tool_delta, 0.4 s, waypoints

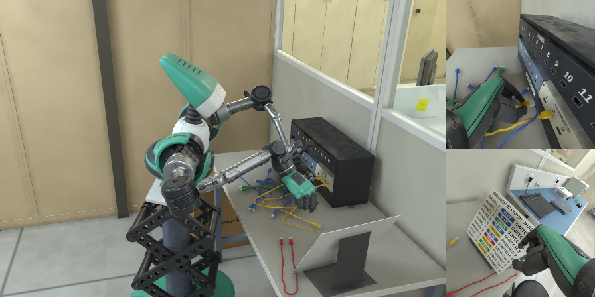R 270 729 1159, 14 98 15, 69 1 -72, 14, tips 15 26 124, 15 68 126, 6 44 74, -10 40 66, -21 39 59. L 391 910 1737, 62 77 15, 31 -6 -95, 0, tips 15 -37 124, 16 -60 125, 7 -45 63, -10 -43 56, -22 -42 50. Base. Camera 1776, 0 41 91, 100 0 0

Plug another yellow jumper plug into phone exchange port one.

R500500500500500500501t500500500i500500500m500500499r500500500l500500500 L501501518500500500499t503478491i503521490m500500500r500500500l500500500 B500500500
